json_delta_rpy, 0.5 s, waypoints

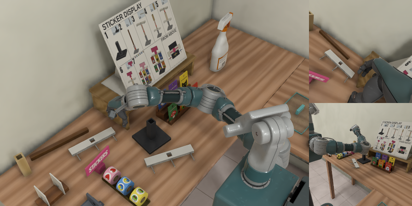R 624 -24 181, 1 -1 -100, 100 -9 1, 49, tips 15 15 124, 24 79 126, 6 78 125, -10 40 66, -22 39 60. Base. Camera -66 574 1209, 45 -53 -72, -77 -64 -1

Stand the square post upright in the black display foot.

{"arm": {"position": {"x": -1.2, "y": 0.3, "z": 1.0}, "rotation": {"roll": 0.0, "pitch": -0.1, "yaw": 0.0}, "thumb": {"thumb_x": 0.1, "thumb_y": -0.7, "thumb_z": -0.1}, "index": {"index_x": 0.0, "index_y": 0.1, "index_z": 0.0}, "middle": {"middle_x": 0.0, "middle_y": 0.7, "middle_z": -0.1}, "ring": {"ring_x": 0.0, "ring_y": -0.2, "ring_z": -0.3}, "little": {"little_x": 0.4, "little_y": 0.0, "little_z": -0.5}}, "base": {"forward": 71.5, "left": 87.1, "turn_left": 7.6}}
